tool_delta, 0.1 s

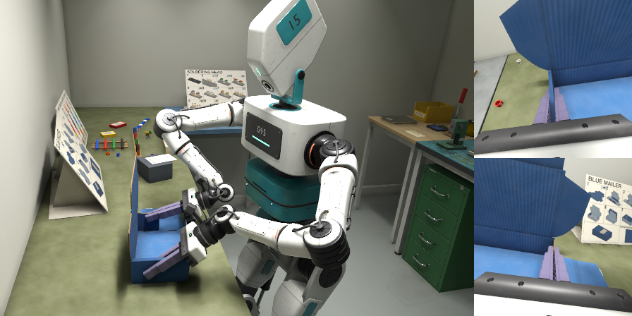R -240 689 1186, -93 33 -14, -16 -3 99, 2. L -191 707 926, -79 59 -15, -17 1 99, 9. Base. Camera 1564, 2 36 93, 100 -6 0

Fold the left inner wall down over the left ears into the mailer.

R491501503499497497498 L487506483508498495495 B500500500
